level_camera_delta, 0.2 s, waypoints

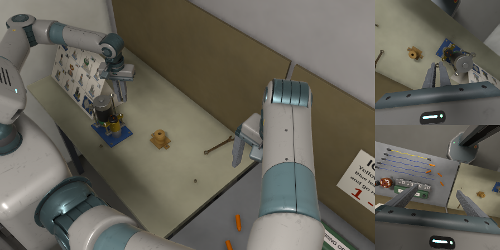R 174 666 406, 0 100 0, -72 0 69, 128. L -261 961 967, 0 100 0, -99 0 11, 12. Base. Camera 1202, 0 76 65, 100 -1 0

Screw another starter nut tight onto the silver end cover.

R500500500 L462481547500474500488 B500500500
